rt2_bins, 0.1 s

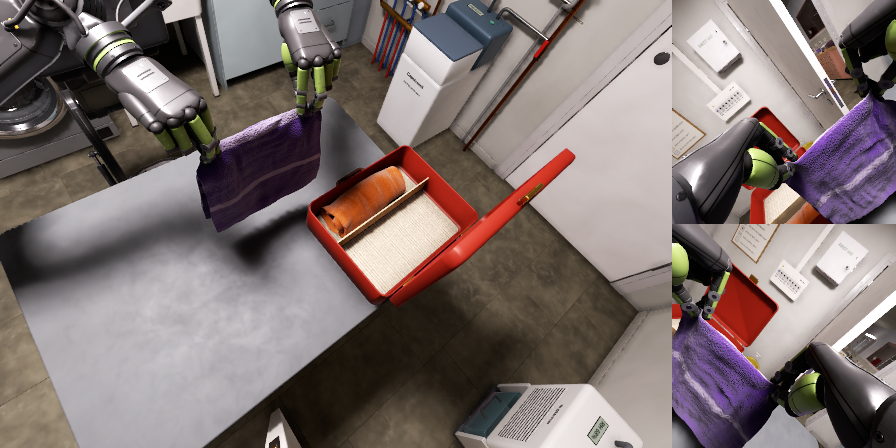R 544 16 327, 38 11 -92, 89 25 39, 0, tips 19 35 124, 27 49 125, 7 46 124, -10 43 56, -22 42 51. L 542 198 327, 39 -9 -92, -89 20 -40, 0, tips 17 -37 124, 27 -48 125, 4 -47 124, -10 -43 56, -22 -42 51. Base. Camera 864 -81 737, -26 39 -88, 62 77 16

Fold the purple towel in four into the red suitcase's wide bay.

0 128 136 130 128 127 128 255 128 128 128 128 128 128 128 128 128 128 128 128 128 128 128 128 136 130 128 128 128 255 128 128 128 128 128 128 128 128 128 128 128 128 128 128 128 128 128 128
